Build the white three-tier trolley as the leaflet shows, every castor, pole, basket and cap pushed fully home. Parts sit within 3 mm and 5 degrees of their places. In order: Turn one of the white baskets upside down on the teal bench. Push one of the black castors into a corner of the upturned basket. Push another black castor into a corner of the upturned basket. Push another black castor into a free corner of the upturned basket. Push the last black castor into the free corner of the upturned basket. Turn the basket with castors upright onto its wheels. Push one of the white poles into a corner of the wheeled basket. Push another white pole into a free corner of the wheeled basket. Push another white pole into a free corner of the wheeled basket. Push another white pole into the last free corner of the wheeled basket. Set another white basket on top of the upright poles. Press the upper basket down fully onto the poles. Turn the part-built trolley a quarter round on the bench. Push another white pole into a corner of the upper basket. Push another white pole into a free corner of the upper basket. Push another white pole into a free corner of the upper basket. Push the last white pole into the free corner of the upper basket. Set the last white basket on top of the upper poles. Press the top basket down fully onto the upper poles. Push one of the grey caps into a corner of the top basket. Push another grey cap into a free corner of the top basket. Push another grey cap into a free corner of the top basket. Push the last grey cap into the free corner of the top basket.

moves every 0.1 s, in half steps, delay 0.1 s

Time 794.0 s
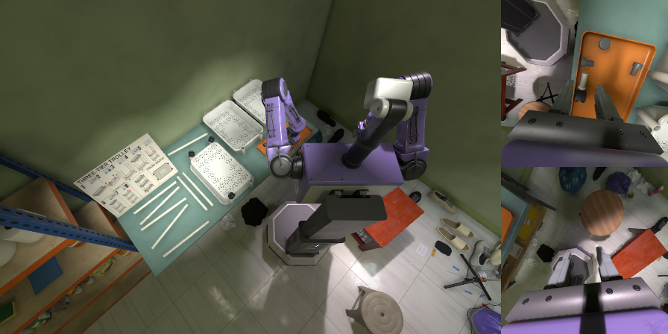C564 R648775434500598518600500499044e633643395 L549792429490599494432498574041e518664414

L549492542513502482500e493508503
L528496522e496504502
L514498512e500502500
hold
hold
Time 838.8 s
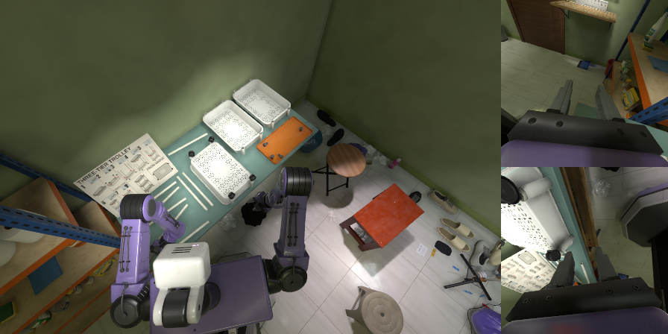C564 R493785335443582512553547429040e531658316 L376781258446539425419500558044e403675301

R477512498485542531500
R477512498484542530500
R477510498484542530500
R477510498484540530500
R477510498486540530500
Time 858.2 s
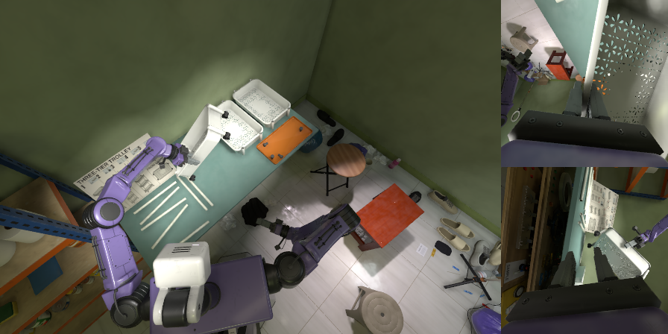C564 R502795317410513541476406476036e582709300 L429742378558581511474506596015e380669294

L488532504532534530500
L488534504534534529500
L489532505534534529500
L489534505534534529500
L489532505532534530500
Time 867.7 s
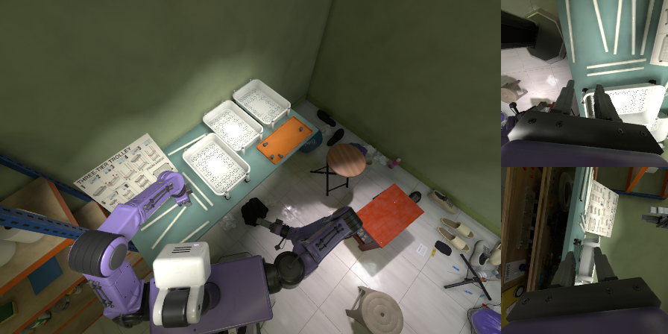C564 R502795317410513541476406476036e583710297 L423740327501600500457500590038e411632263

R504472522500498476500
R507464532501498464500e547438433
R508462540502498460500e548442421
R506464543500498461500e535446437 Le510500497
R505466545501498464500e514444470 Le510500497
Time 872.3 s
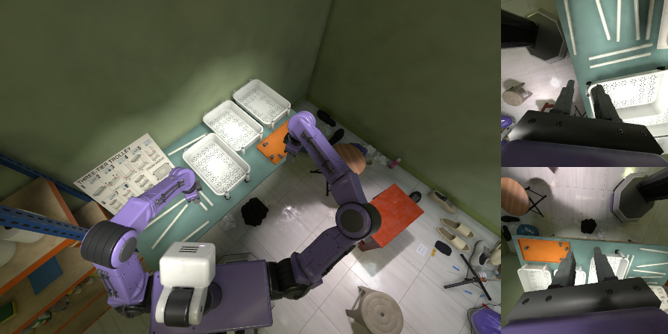C564 R540705362500600500446500416036e568647283 L435740332500600500467501594038e416632269

L501498498500502500500 B500500426
R502498497 B500500420
B500500416
B500500413
L501500498 B500500411
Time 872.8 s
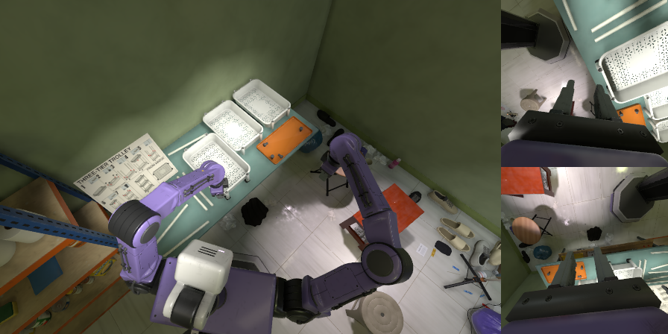C564 R569705342500600500428500430036e579647255 L460740336500600499490501599038e429632281

B500500411
L500500500 B500500412
B500500415
B500500418
B500500423
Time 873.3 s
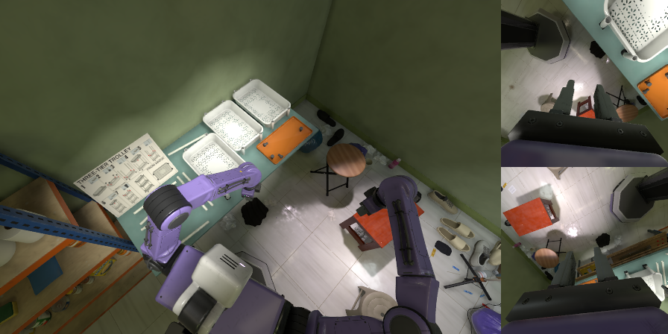C564 R602705302500600500409500458036e582647221 L496740333500600499523501597038e447632290

B500500430
R499500502 B500500438
B500500446
B500500455
R498500503 B500500465
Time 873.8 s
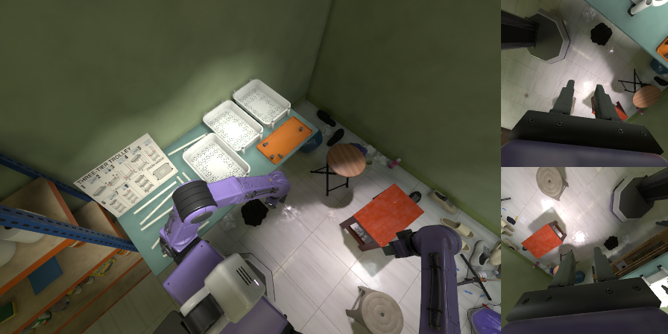C564 R615705272500600500402500478036e578647194 L519740324500600499544501590038e462632293

L496500502 B500500476
B500500486
R497500505 L495500504500498500500 B503500495
L498500503 B511500500
R499500504 B524500501
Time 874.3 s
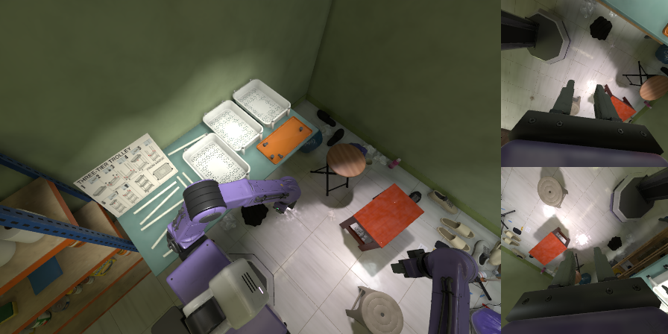C564 R619705258500600500401500488036e575647186 L528740319500600500552500585038e468632294

L504502505500500500500 B537500501
B549500501
B558500501
B565500501
R500500503 B569500501
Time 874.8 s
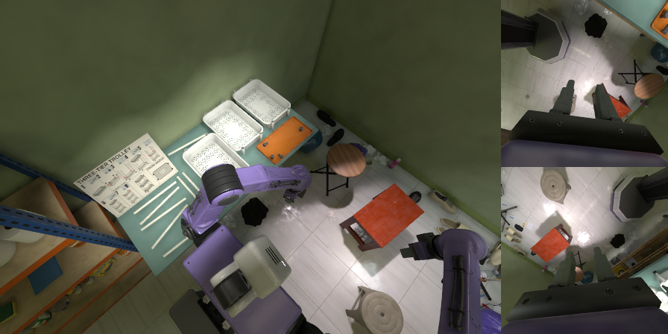C564 R630705269500600501401500487036e589647200 L538739331500600500551500586038e481632306

B571500501
B571500500
B567500500
B561500500
B552500501
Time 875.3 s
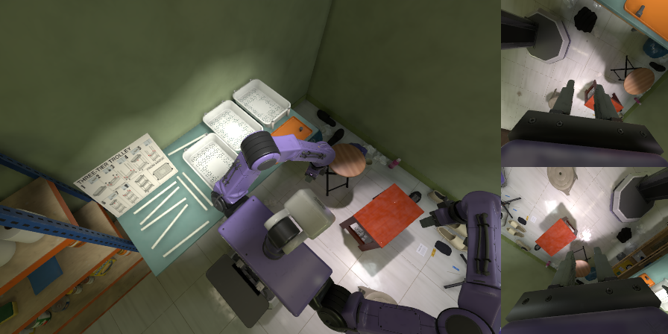C564 R657705297500600500401500487036e613647224 L565740357500600500551500586038e505632331

B542500501
B529500500
B516500500
B505500501
B500500505
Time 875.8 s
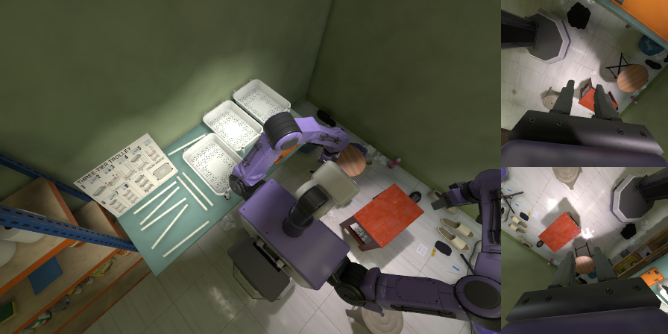C564 R670705311500600500401500487036e627647238 L579740371500600499551501586038e518632344

B499500509
L498500499 B499500515
B500500520
B500500525
R500500503 B500500529
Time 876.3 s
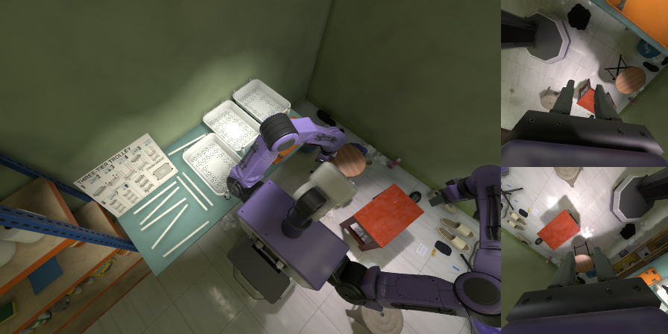C564 R668705315500600500401500484036e628647241 L575739372500600500548500588038e516632344

L497500500 B500500534
B500500539
B500500544
R499500504 B500500548
L499500502 B500500552
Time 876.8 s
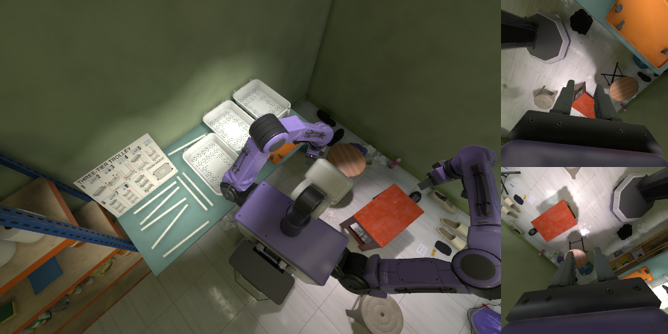C564 R663705333500600500404500472036e631647255 L563740378500600500537500593038e508632343

B500500556
B500500561
B500500565
R497500500 B500500568
B500500571
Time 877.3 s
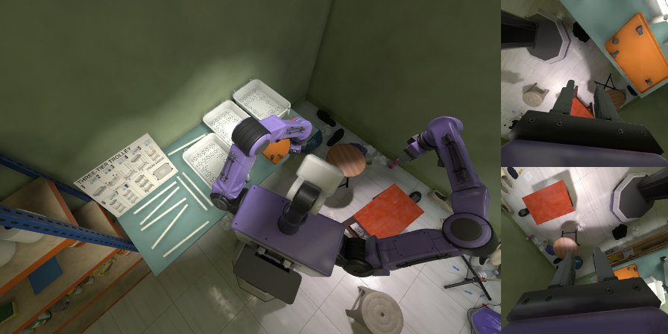C564 R649705360500600500411500454036e634647278 L542740385500600500518500598038e495632339

B500500574
B500500578
B500500581
L497500500 B500500584
B500500585
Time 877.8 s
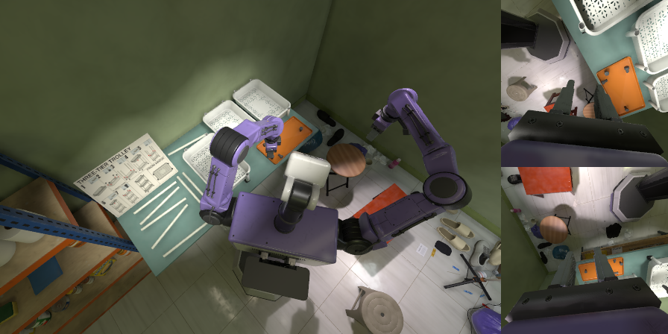C564 R623705391500600500426500432036e629647307 L513740387500600500492500600038e480632331

B500500588
L498500499 B500500590
B500500592
R498498499 B500500593
B500500594
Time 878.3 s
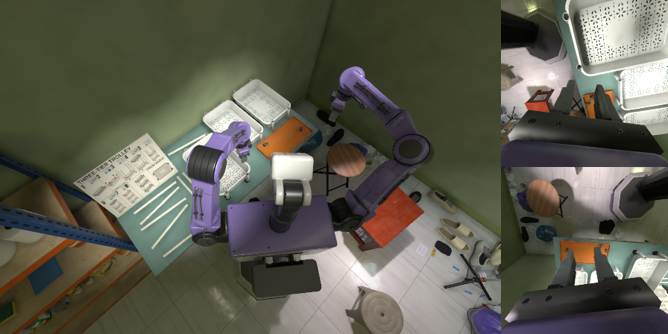C564 R584705417500600500450500413036e615647339 L480740380500600500463500593038e465632317

B500500595
B500500596
R498500499 B500500597
B500500597
B500500596
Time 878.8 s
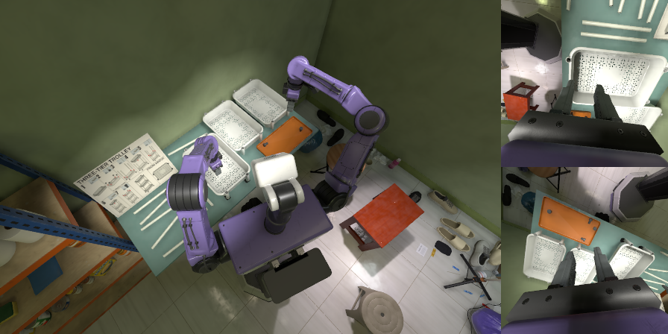C564 R536705430500600500481500402036e590646366 L449740362500600500435500576038e455632297

B500500596
B500500595
B500500595
B500500593
B500500592
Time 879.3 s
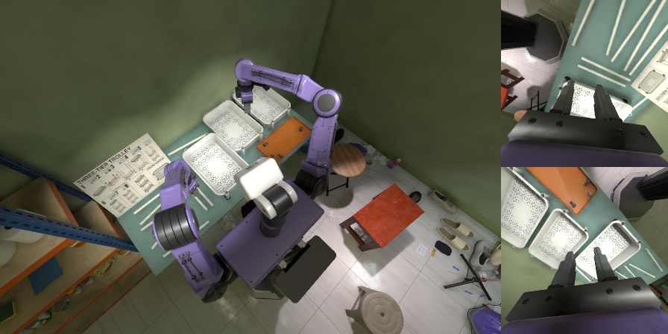C564 R490705428500600500510500401036e558646384 L427740338500600500415500553038e452632275

B500500590
B500500588
B500500586
B500500583
B500500581
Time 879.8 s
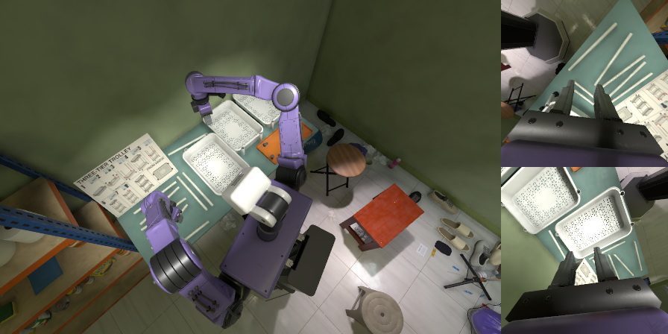C564 R441705410500600500543500410036e523646391 L412740304500600500402500522038e456632255

R502498501 B500500578
B500500575
B500500571
B500500567
B500500564
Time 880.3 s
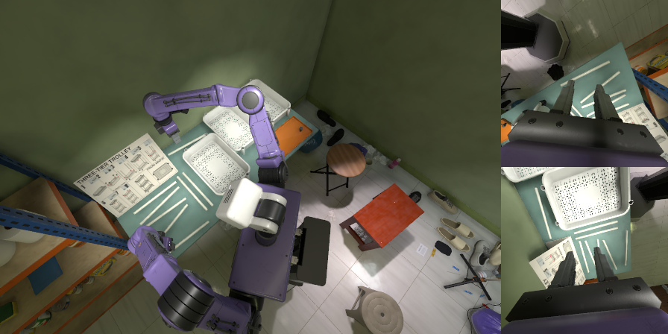C564 R409705384500600500565500424036e493646388 L409740274500600500400500496038e464632239

R502500501 B500500560
B500500556
B500500552
L500498503 B500500548
R502500501 B500500543
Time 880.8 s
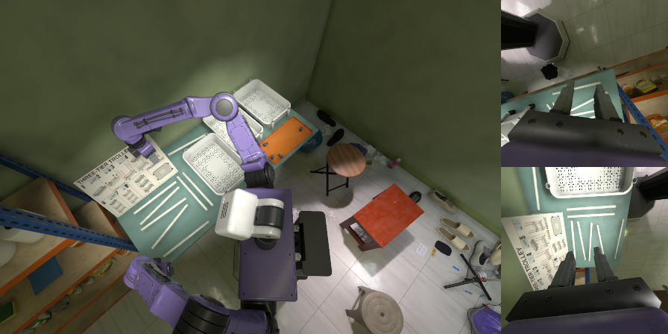C564 R390705360500600500579500439036e471647380 L412740252500600500403500475038e473632229

B500500538
B500500533
R502500501 B500500529
B500500524
R502500501 B500500520
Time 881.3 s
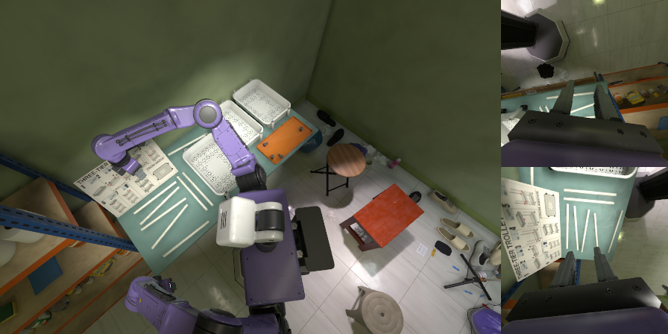C564 R380705343500600500586500449036e459647373 L416740239500600500407500463038e480632223

B500500514
R500500503 L500500503 B500500509
hold
hold
hold
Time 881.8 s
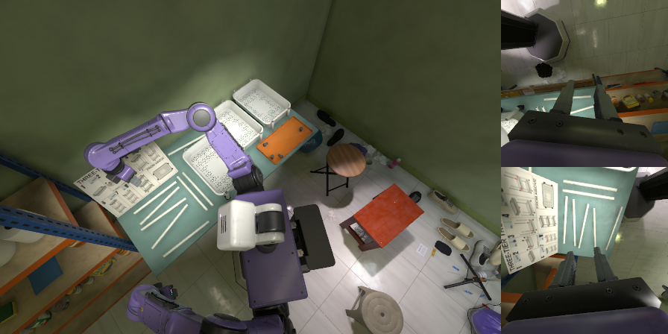C564 R378705336500600500589500453036e454647371 L418740234500600500409500459038e482632222

L500500500
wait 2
R500502500 L500502500
R500510500e500510500 L500510500e500510500
R500524500e500524500 L500524500e500524500
R500540500e500542500 L500540500e500540500
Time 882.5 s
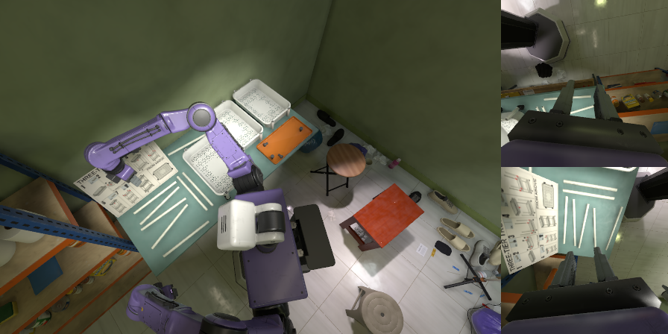C564 R378705337500600500588500453036e454647371 L418740234500600500409500459038e482632222

R500556500e500554500 L500556500e497554500
R500570500e499562502 L500570500e494562501
R500570500e499564502 L500570500e494564501
R500568500e499562502 L500568500e497562500
R500562500e500560500 L500562500e500560500
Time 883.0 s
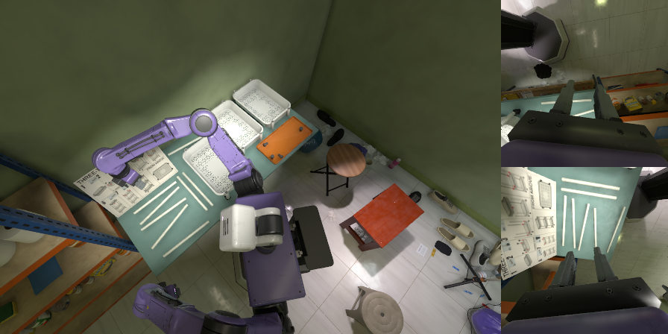C564 R378715337500600500588500453036e454656371 L418750235500600500409500459038e481641222

R501560498e500560500 L501560498e500560500
R501560498e500560500 L501560498e500560500
R500560500e500560500 L501560498e500560500
R500560500e500560500 L500560500e500560500
R500558500e500560500 L500558500e502560501
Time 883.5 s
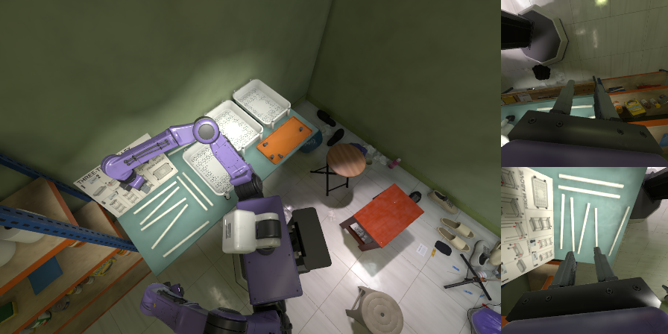C564 R378726337500600500588500453036e454667371 L418760234500600500409500459038e481653222

R500558500e500560500 L500558500e502560501
R500558500e500560500 L500558500e500560500
R500558500e500560500 L500560500e500560500
R500556500e500560500 L500558500e501560498
R500548500e501558498 L500550500e507558497
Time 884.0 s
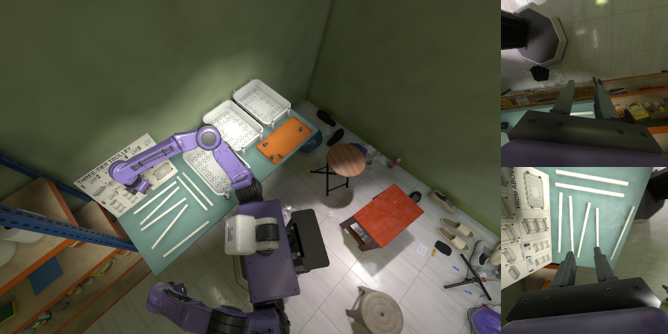C564 R377738337500600500588500453036e454679371 L418773234500600500409500459038e481664222

R500536500e502546497 L500534500e508544499
hold
hold
hold
hold
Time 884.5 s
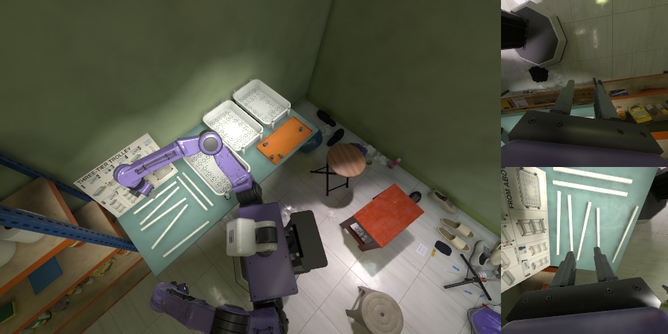C564 R377744337500600500588500453036e454686371 L418779234500600500409500459038e482672222

R502502511500502500500
R500504527
R501508557497508500500
R499516588494512501500 L502502501
R500526615493516500500
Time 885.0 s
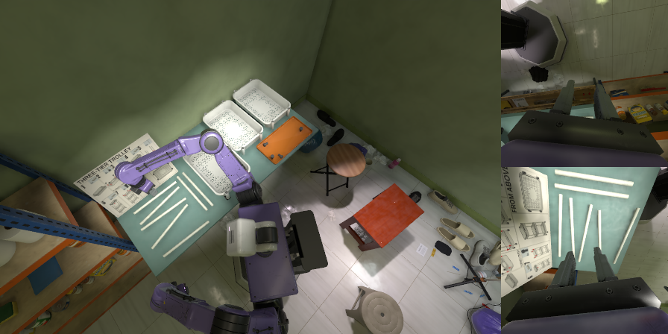C564 R377745341500600499588500452036e455687372 L418779234500600500409500459038e482672222

R499534634492518501500e526546570
R497542643492518501500e527554573
R498548645490520503500e528560571
R499552646490520503500e527562566
R501556645491520506500
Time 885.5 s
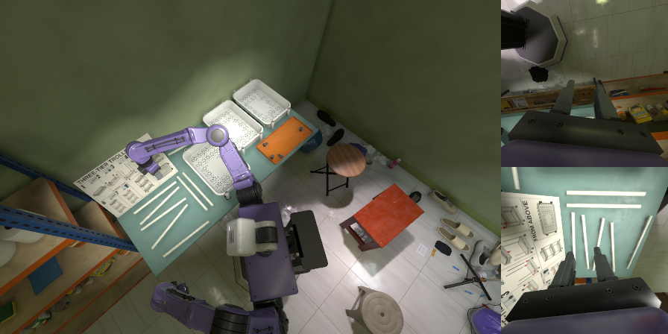C564 R377751363498600494582498443036e460695385 L418779235500600500409500459038e482672222

R500558642491520506500
R500562642491520509500
R500566639490522510500
R500570639489522512500e522578545
R501572638490522515500
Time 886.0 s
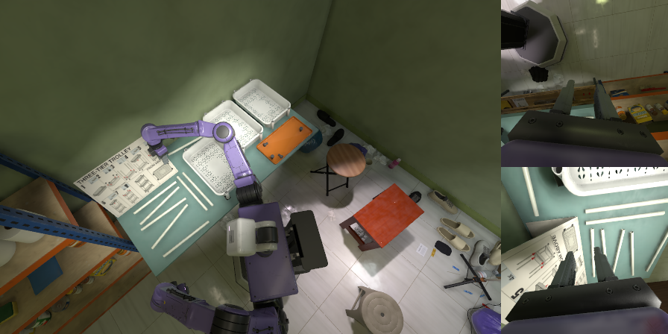C564 R377763393492599487573497432036e465707395 L418780235500600500409500459038e482672222

R500576635490522515500
R501580633491522516500
R501584630490522517500
R502588626493520517500
R504592620493518517500
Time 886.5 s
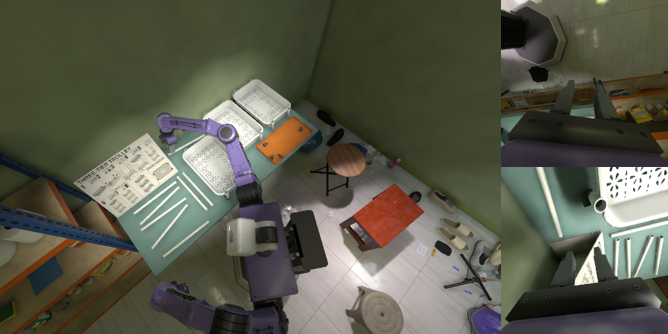C564 R377777418480596481563498423036e467721401 L418780235500600500409500459038e482672222

R504592608496514512500
R505586594499510509500
R504568571501506506500
R501550547
hold
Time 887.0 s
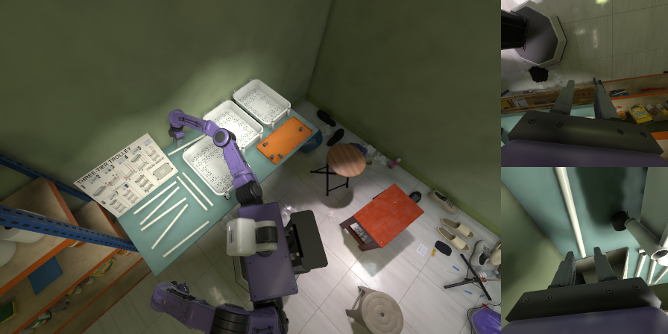C564 R378794436473594480557499418036e462727400 L418780235500600500409500459038e482672222

R498514510
hold
hold
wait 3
R497510498
R493522495
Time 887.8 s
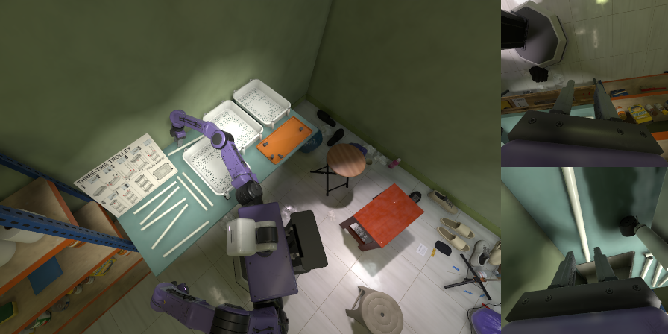C564 R378796438472594481557500418036e459729399 L418780235500600500409500459038e482672222

R489540492500502500500
R483552490
R481558489
R483556490
R485548490
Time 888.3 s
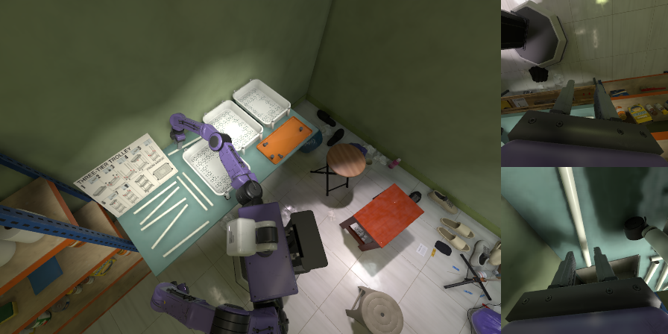C564 R376803437472594481556500417036e456731398 L418780235500600500409500459038e482672222

R489540492
R492530494
R493522495
hold
hold
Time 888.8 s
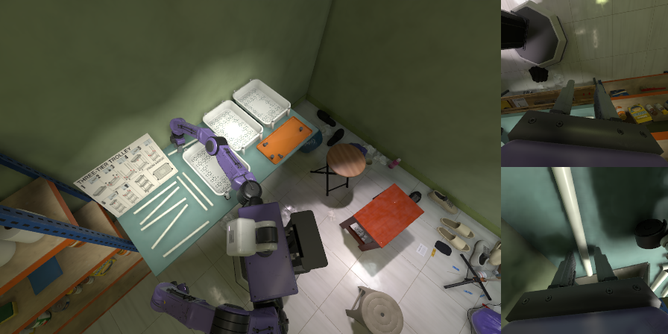C564 R374811436472594481556500417036e452735395 L418780235500600500409500459038e482672222

hold
hold
R498502499500500500464
hold
hold
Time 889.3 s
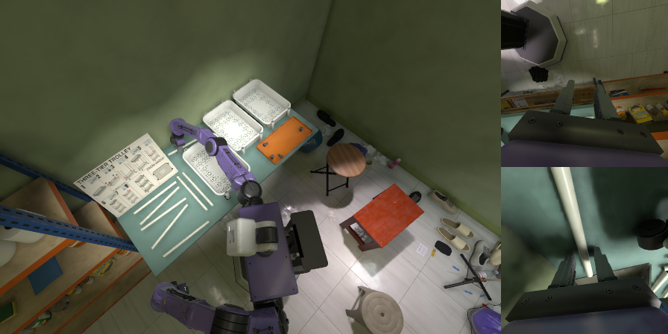C564 R373811435472594481556500417036e451735395 L418780235500600500409500459038e482672222

hold
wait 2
R500496500
R500488500
R502466501
R503442500501500498500
